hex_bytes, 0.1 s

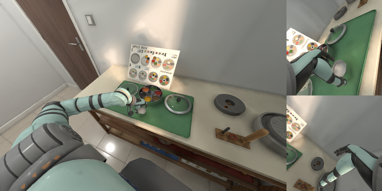R 368 31 247, 0 100 0, 53 0 85, 81, tips 13 -10 103, 18 89 104, 3 90 105. L -40 512 353, 1 100 -1, -81 0 -59, 43, tips 13 -1 105, 13 -77 106, 6 -37 62. Base. Head 32 42. Camera 568, -4 73 68, 100 6 0

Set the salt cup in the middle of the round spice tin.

8008008008008008000008008008008008008008008008007FF7FF822800800800C1E8007DC801800832801800800800800800800800800
